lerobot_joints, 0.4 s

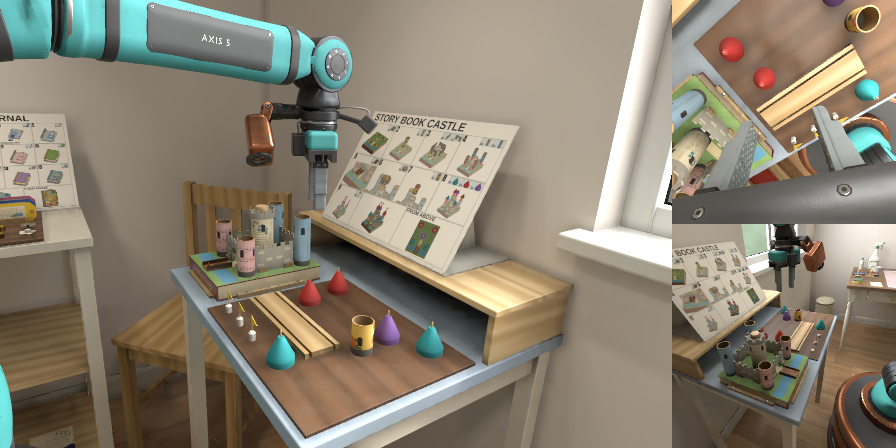R joints -23 -9 104 0 84 -151, 528 198 228, 1 1 -100, -10 -99 -1, 52. Camera 334 -547 415, 28 91 -29, 96 -28 4
{"j1.pos": -23.0, "j2.pos": -8.9, "j3.pos": 103.8, "j4.pos": 0.1, "j5.pos": 84.4, "j6.pos": -151.1, "grip.pos": 47}

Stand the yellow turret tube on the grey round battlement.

{"j1.pos": -10.8, "j2.pos": -8.6, "j3.pos": 107.3, "j4.pos": 0.1, "j5.pos": 80.7, "j6.pos": -159.4, "grip.pos": 45}
